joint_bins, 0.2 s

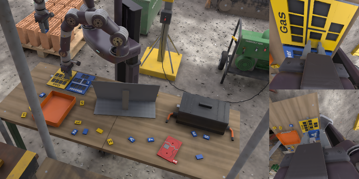R joints 6 3 12 112 0 53 48, 374 -223 355, -1 0 -100, -81 -58 0, 37. L joints -44 47 35 86 0 13 -11, 325 -69 29, 0 0 -100, -82 -57 0, 24. Torso joints 837. Base. Camera 832 1311 1270, -46 -56 -69, -80 60 5

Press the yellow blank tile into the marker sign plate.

128 128 128 128 128 128 128 71 128 124 128 131 128 129 128 65 128 128 128 128
